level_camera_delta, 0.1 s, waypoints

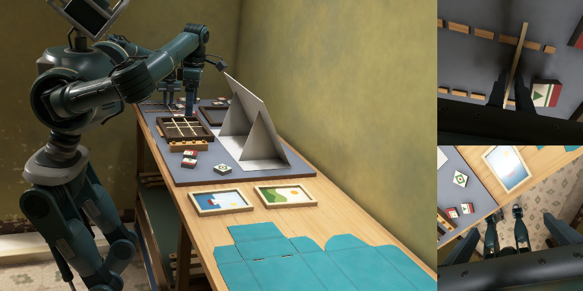R -48 414 1291, 0 100 0, -5 0 -100, 110. L -194 692 2142, 0 100 0, 95 0 30, 17. Base. Camera 1590, 3 38 92, 100 -8 0

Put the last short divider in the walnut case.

R500500500 L500501500500500500500 B500500500
